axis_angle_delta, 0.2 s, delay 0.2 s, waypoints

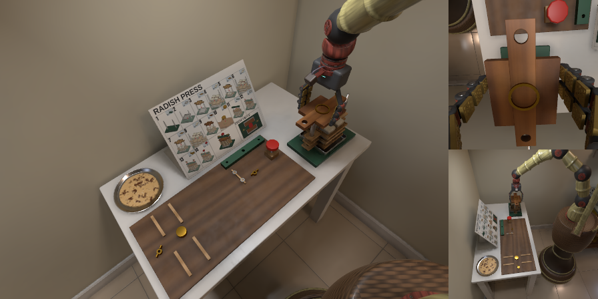R 635 75 229, 0 1 -100, 79 61 1, 101. Camera 47 335 801, 62 6 -78, -1 -100 -8

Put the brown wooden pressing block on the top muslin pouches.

position: 4.6 -5.1 0.0; rotation: -0.52 -0.44 -0.73 0.7; gripper: 8.9
